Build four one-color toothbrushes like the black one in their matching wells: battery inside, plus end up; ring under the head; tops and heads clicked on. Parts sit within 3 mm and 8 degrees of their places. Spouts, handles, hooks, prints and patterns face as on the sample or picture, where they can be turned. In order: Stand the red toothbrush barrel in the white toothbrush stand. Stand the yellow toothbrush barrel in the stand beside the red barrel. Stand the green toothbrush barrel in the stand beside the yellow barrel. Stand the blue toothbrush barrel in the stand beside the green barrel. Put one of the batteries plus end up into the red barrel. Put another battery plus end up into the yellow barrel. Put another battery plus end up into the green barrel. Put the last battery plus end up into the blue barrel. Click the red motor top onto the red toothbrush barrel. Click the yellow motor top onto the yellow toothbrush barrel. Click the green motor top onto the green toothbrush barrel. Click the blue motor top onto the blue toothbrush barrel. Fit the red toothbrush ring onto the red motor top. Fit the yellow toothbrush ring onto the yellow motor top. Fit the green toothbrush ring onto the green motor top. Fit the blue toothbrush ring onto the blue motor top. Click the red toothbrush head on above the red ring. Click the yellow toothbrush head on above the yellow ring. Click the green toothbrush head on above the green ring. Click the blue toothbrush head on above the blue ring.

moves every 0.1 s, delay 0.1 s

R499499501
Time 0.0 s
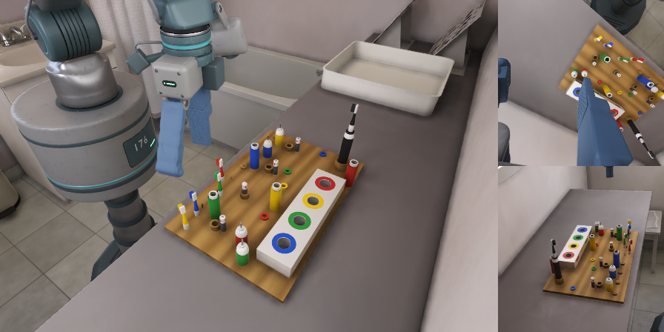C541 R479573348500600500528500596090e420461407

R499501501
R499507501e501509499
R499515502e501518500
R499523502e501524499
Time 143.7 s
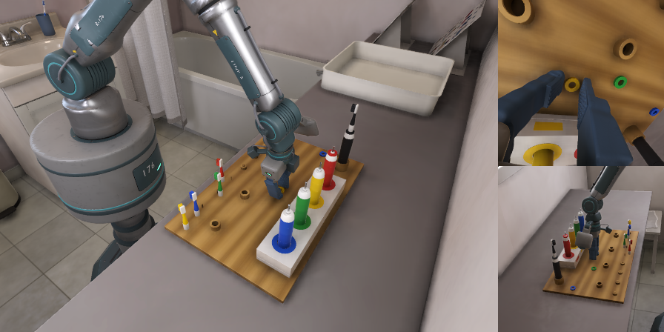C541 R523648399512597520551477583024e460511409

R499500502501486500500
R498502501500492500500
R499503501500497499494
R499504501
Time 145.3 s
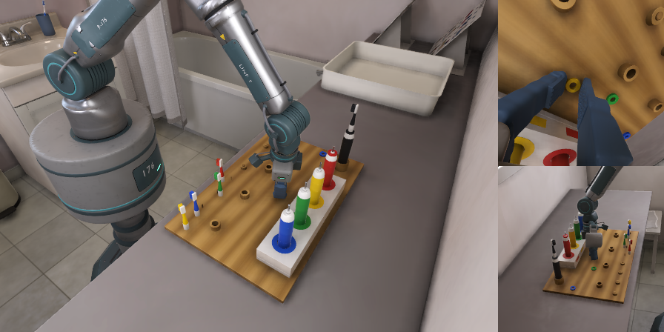C541 R522648400504597523514476596023e462514408

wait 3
R499503502500500500497
hold
hold
R500497502501501500500
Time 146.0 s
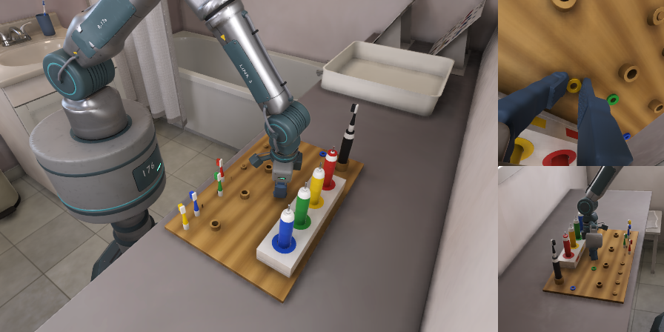C541 R522649400504597523513477596020e462514408

R500489501501502500500
R501472500500504500500
R502457497500506500500
R504447495500507500500
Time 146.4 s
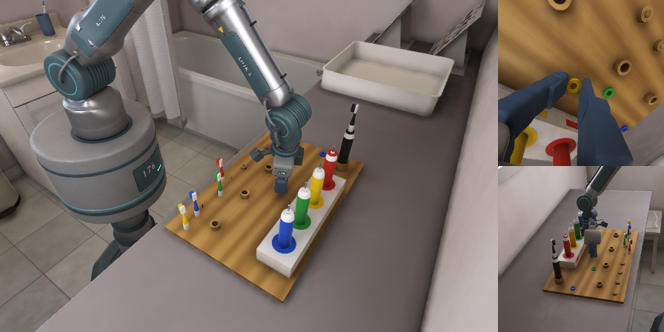C541 R523642400504597523517476596021e460511409

R508445491500507501500
R513446487500507501500
R516448483500507501500
R520452478501507501500
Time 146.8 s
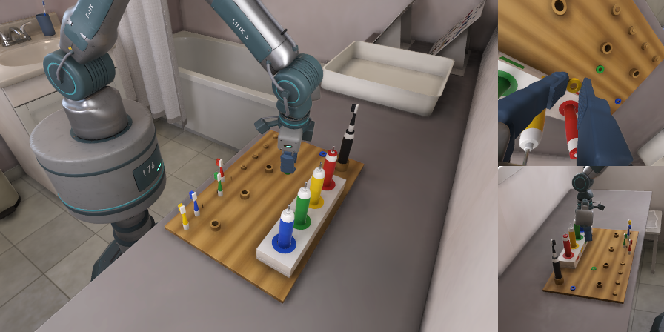C541 R527620396506597523527476593021e452503411

R523455474500507501500
R526466472500507501500
R526476473500506500500
R519492479500504500500
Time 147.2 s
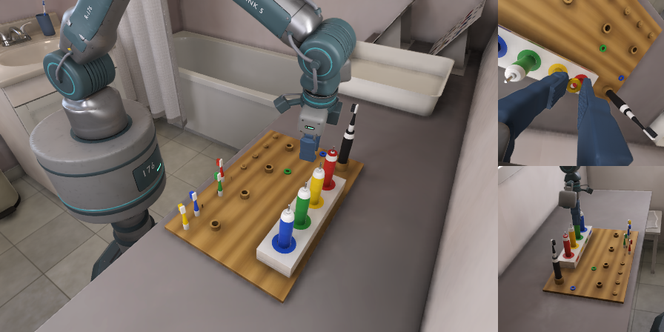C541 R537604385507597523536476590021e452504409

R511502487500503500500
R504505496
hold
hold
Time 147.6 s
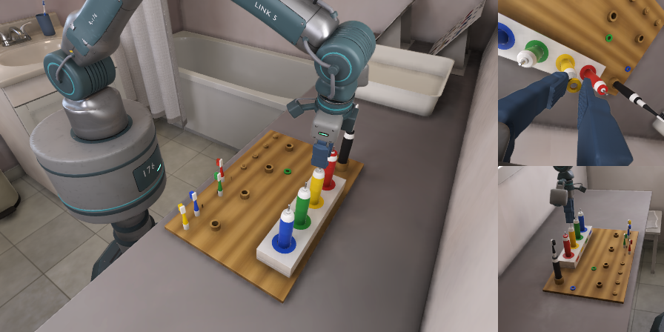C541 R541604380507597523540476589021e456509405

hold
hold
R500501501
R501503501
R500504501
